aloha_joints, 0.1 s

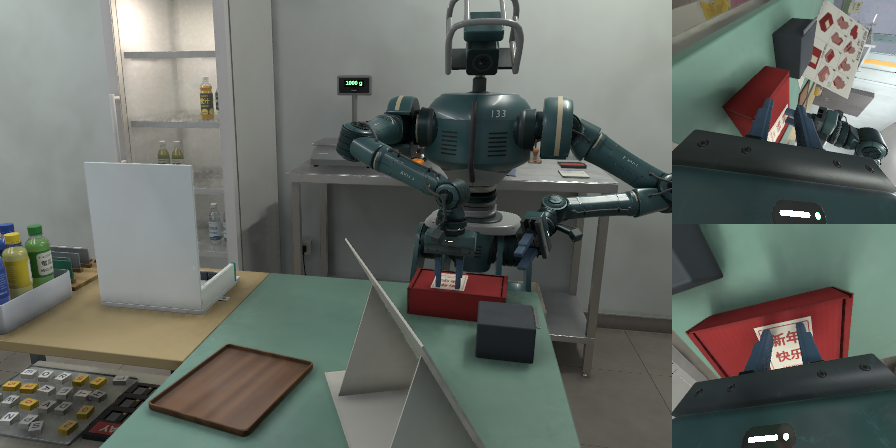R joints 90 10 -108 81 93 -72 69, 474 -8 78, -1 -1 -100, 2 -100 1, 33. L joints 13 63 -64 142 152 54 -19, 367 149 115, 85 -33 -41, 34 -24 91, 30. Torso joints 412. Base. Camera 1738 147 559, -91 -31 -26, -32 95 -1
[0.224, 1.107, -1.121, 2.486, 2.659, 0.944, -0.332, 0.28, 1.564, 0.183, -1.891, 1.405, 1.622, -1.263, 1.196, 0.30, 0.412, 0.000, 0.000, 0.000]

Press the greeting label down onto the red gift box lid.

[0.225, 1.106, -1.120, 2.484, 2.661, 0.942, -0.332, 0.28, 1.558, 0.179, -1.896, 1.396, 1.621, -1.263, 1.192, 0.31, 0.412, 0.000, 0.000, 0.000]
